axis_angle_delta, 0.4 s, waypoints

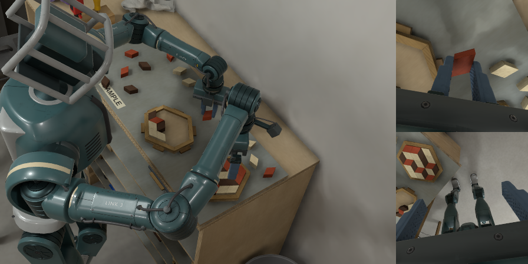R 476 -69 396, 0 0 -100, 0 -100 0, 110. L 443 344 82, 0 1 -100, 96 -28 0, 26. Base. Camera 319 -927 1527, 5 63 -77, 100 3 8

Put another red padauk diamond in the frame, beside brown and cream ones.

right position: 0.0 0.0 0.0
left position: -9.7 -4.3 -0.3; rotation: 0.00 0.02 -1.00 26.7; gripper: 2.1
base: 0.0 0.0 0.0
